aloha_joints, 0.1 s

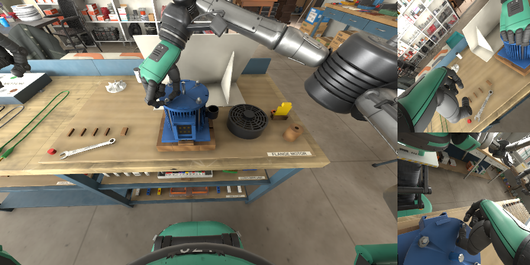R joints 101 13 -78 75 124 -90 -69, 435 74 177, 0 1 -100, -71 71 0, 7, tips 18 31 106, 18 63 107, 6 43 73, -10 40 66, -21 39 59. L joints 122 96 -74 129 98 -88 25, 376 327 275, 0 0 -100, -98 18 0, 11, tips 17 -28 107, 18 -66 108, 6 -43 74, -10 -40 66, -22 -39 59. Torso joints 225. Base. Head -2 43. Camera 145 -2 409, 62 -2 -78, -3 -100 1
[2.121, 1.674, -1.284, 2.245, 1.715, -1.536, 0.431, 0.12, 0.017, -0.028, 0.107, 0.018, -0.066, 0.108, 0.006, -0.043, 0.074, -0.010, -0.040, 0.066, -0.022, -0.039, 0.059, 1.759, 0.230, -1.362, 1.308, 2.169, -1.571, -1.208, 0.07, 0.018, 0.031, 0.106, 0.018, 0.063, 0.107, 0.006, 0.043, 0.073, -0.010, 0.040, 0.066, -0.021, 0.039, 0.059, 0.225, 0.000, 0.000, 0.000, -0.034, 0.749]

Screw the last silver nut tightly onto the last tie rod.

[2.120, 1.675, -1.285, 2.244, 1.715, -1.534, 0.429, 0.12, 0.017, -0.028, 0.107, 0.018, -0.065, 0.108, 0.006, -0.043, 0.074, -0.010, -0.040, 0.066, -0.021, -0.039, 0.059, 1.761, 0.228, -1.364, 1.306, 2.167, -1.568, -1.204, 0.10, 0.018, 0.030, 0.106, 0.018, 0.065, 0.108, 0.006, 0.043, 0.074, -0.010, 0.040, 0.067, -0.021, 0.039, 0.060, 0.225, 0.000, 0.000, 0.000, -0.033, 0.749]
